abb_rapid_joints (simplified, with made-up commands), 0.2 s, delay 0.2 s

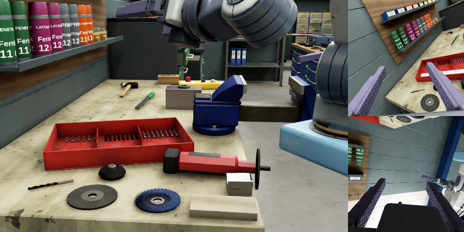R joints 27 33 130 68 92 10, 593 -91 312, 8 99 -7, -99 8 -10, 80. L joints 103 10 133 81 91 18, 456 495 431, 99 9 -7, 6 -95 -32, 80. Torso joints 824. Camera -110 771 444, 83 -48 -27, -50 -86 0
T_ROB_R: MoveAbsJ [26.7,33.3,130.0,67.8,92.1,9.8], v10, fine, tool0;
T_ROB_R: g_MoveTo 80.0;
T_ROB_L: MoveAbsJ [102.8,10.3,133.1,81.3,91.5,17.6], v10, fine, tool0;
T_ROB_L: g_MoveTo 80.0;
Set_torso [823.6];

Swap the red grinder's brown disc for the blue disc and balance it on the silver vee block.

T_ROB_R: MoveAbsJ [21.7,32.8,126.6,69.7,87.0,3.4], v100, fine, tool0;
T_ROB_L: MoveAbsJ [100.9,11.5,132.3,78.5,90.4,17.3], v60, fine, tool0;
